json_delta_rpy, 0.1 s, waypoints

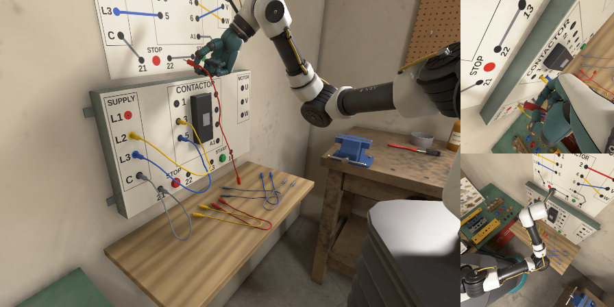R 513 -400 492, 74 57 -36, 15 -66 -73, 1, tips 18 35 106, 19 56 108, 7 45 63, -10 42 56, -22 42 51. Base. Camera 349 273 549, 10 -91 -41, -99 -10 -2

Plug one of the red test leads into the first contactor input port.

{"arm": {"position": {"x": 12.9, "y": 71.6, "z": -20.0}, "rotation": {"roll": 8.0, "pitch": -1.1, "yaw": 9.0}, "grip": 0.00, "thumb": {"thumb_x": 1.6, "thumb_y": 13.5, "thumb_z": -7.6}, "index": {"index_x": 3.2, "index_y": -15.8, "index_z": -10.1}, "middle": {"middle_x": 0.0, "middle_y": -0.8, "middle_z": 0.6}, "ring": {"ring_x": -0.2, "ring_y": 0.2, "ring_z": -0.1}, "little": {"little_x": 0.4, "little_y": 0.0, "little_z": -0.1}}, "base": {"forward": 0.2, "left": -0.1, "turn_left": 0.0}}
